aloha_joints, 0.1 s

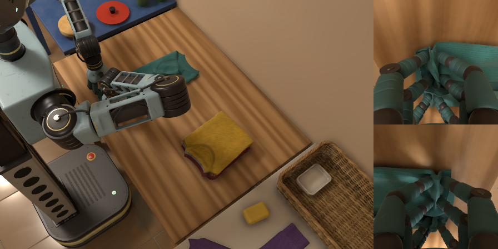R joints 101 23 -128 131 -110 49 112, 275 -34 22, 0 17 -99, -100 0 0, 8, tips 18 -11 131, 19 14 131, -19 8 132, -19 -10 132. L joints 87 38 -117 133 -115 62 100, 281 65 21, 0 -17 -99, 100 0 0, 8, tips 18 8 132, 19 -16 132, -19 -8 132, -19 11 131. Torso joints 666. Base. Camera 37 -725 1128, 33 37 -87, 81 -59 6
[1.513, 0.668, -2.044, 2.327, -2.006, 1.077, 1.749, 0.07, 0.018, 0.008, 0.132, 0.019, -0.016, 0.132, -0.019, -0.008, 0.132, -0.019, 0.011, 0.131, 1.764, 0.395, -2.237, 2.282, -1.917, 0.849, 1.948, 0.08, 0.018, -0.011, 0.131, 0.019, 0.014, 0.131, -0.019, 0.008, 0.132, -0.019, -0.010, 0.132, 0.666, 0.000, 0.000, 0.000]

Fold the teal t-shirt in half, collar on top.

[1.509, 0.669, -2.046, 2.319, -2.005, 1.070, 1.742, 0.00, 0.018, 0.008, 0.131, 0.019, -0.011, 0.131, -0.019, -0.002, 0.131, -0.019, 0.005, 0.132, 1.763, 0.398, -2.240, 2.278, -1.918, 0.845, 1.942, 0.00, 0.018, -0.005, 0.131, 0.019, 0.009, 0.131, -0.019, 0.002, 0.131, -0.019, -0.004, 0.132, 0.665, 0.000, 0.000, 0.000]
